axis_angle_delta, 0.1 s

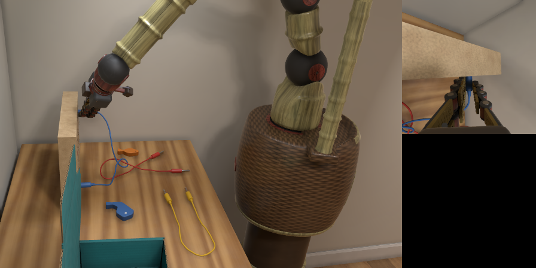R 704 80 197, 46 -54 -71, 26 -68 69, 14. Camera 302 1241 734, 2 -90 -44, -99 -8 10

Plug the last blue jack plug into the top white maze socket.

position: -0.3 0.0 0.0; rotation: 0.23 0.76 0.61 0.7; gripper: 2.8
